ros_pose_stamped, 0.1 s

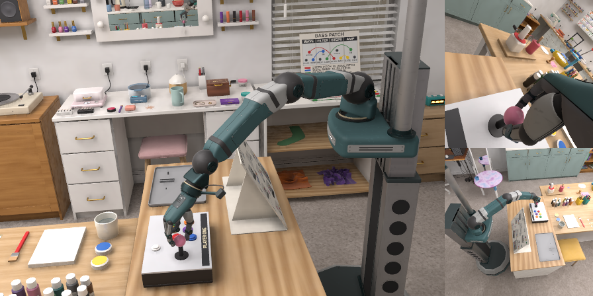R 629 518 117, 0 0 -100, 75 66 0, 18, tips 16 24 125, 15 70 126, 7 44 69. Base. Camera 364 1611 899, 11 -91 -41, -99 -9 -5
pose: {position: {x: 0.6294, y: 0.5177, z: 0.1167}, orientation: {x: 0.412, y: 0.911, z: 0.001, w: 0.002}}
gripper: {position: 0.0177}
thumb: {thumb_x: 0.0158, thumb_y: 0.0244, thumb_z: 0.1246}
index: {index_x: 0.0149, index_y: 0.0698, index_z: 0.1255}
middle: {middle_x: 0.0067, middle_y: 0.0444, middle_z: 0.0694}
base: {forward: 0.0000, left: 0.0000, turn_left: 0.000}

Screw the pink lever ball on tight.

pose: {position: {x: 0.6291, y: 0.5174, z: 0.1172}, orientation: {x: 0.412, y: 0.911, z: 0.001, w: 0.001}}
gripper: {position: 0.0241}
thumb: {thumb_x: 0.0159, thumb_y: 0.0199, thumb_z: 0.1240}
index: {index_x: 0.0149, index_y: 0.0743, index_z: 0.1250}
middle: {middle_x: 0.0067, middle_y: 0.0444, middle_z: 0.0686}
